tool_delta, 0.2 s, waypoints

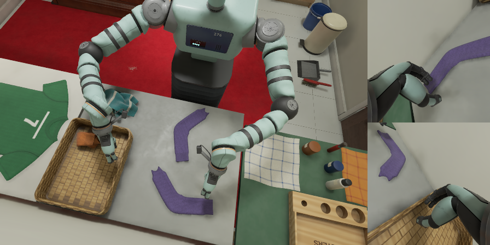R -219 764 221, 0 100 1, 12 1 -99, 32, tips 13 17 105, 18 61 105, 4 62 105. L 136 805 104, 0 100 1, 24 -1 97, 36, tips 13 -15 104, 17 -64 105, 3 -63 106. Base. Camera 883, 6 91 42, 100 -6 0

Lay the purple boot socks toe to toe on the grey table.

R540528504499500489502t500499500i500501500m500501500 L486479509501500498501t500500500i500500500m500500500 B500500500
